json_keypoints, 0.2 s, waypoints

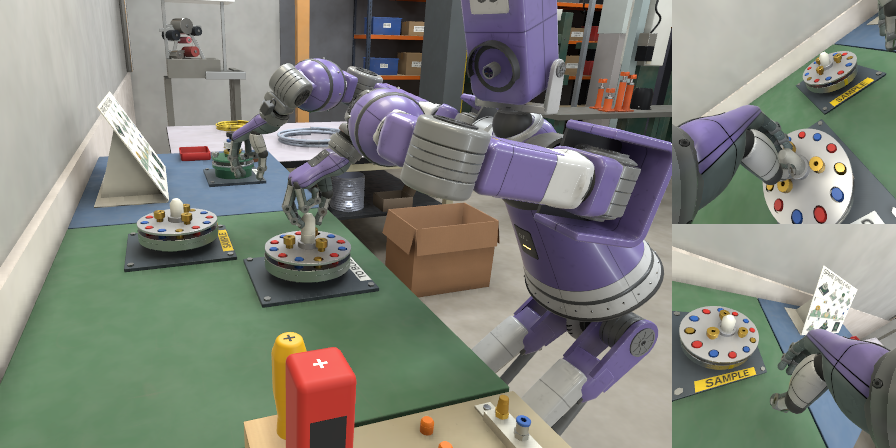R 556 -318 151, 0 0 -100, 70 -72 0, 38, tips 15 20 124, 24 74 126, 6 74 125, -10 40 66. L 482 -70 120, 1 -4 -100, -100 0 -1, 19, tips 15 -29 124, 24 -63 126, 7 -62 125, -10 -43 55. Base. Camera 702 799 436, -28 -90 -34, -96 29 2
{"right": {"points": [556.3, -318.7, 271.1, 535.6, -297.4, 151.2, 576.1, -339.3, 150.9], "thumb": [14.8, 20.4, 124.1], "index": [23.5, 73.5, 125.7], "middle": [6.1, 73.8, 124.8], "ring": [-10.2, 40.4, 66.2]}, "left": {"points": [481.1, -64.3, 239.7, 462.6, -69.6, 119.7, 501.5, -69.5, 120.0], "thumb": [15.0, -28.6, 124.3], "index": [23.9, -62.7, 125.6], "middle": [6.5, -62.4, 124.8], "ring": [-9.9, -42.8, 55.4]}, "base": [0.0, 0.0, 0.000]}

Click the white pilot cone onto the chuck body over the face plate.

{"right": {"points": [555.5, -319.3, 271.5, 534.4, -297.7, 151.6, 575.6, -340.2, 151.4], "thumb": [14.5, 19.9, 124.1], "index": [23.9, 73.9, 125.2], "middle": [6.1, 73.7, 124.7], "ring": [-10.2, 40.3, 65.9]}, "left": {"points": [480.7, -65.2, 238.0, 469.4, -69.8, 118.0, 494.6, -69.7, 118.2], "thumb": [17.9, -50.4, 117.3], "index": [21.5, -50.6, 121.3], "middle": [6.1, -53.5, 120.9]}, "base": [0.1, 0.3, 0.000]}
